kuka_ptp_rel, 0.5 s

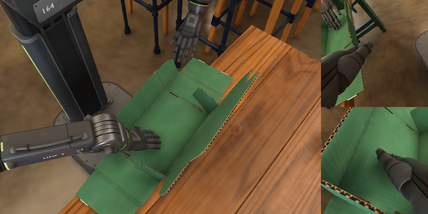R joints 57 46 -84 105 70 -58 -22, 428 -132 796, -4 -27 -96, 18 94 -27, 26, tips 46 87 62, 23 122 80, 3 129 85, -15 121 82, -33 103 71. L joints 45 88 -87 126 87 -33 -47, 296 284 810, -2 10 -100, -28 96 10, 25, tips 47 -87 63, 23 -121 81, 4 -129 86, -15 -121 82, -34 -105 70. Torso joints 729. Base. Camera 702 -281 1532, -36 37 -86, 74 67 -2

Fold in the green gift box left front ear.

R: PTP_REL {A1 0.03, A2 -0.13, A3 -0.01, A4 -0.03, A5 -0.07, A6 -0.09, A7 0.11}
R: GRIP(10.7)
R: SET_middle({middle_x -0.2, middle_y 1.0, middle_z 0.0})
L: PTP_REL {A1 0.51, A2 -9.50, A3 1.36, A4 -1.93, A5 -8.68, A6 -3.72, A7 10.03}
L: GRIP(24.9)
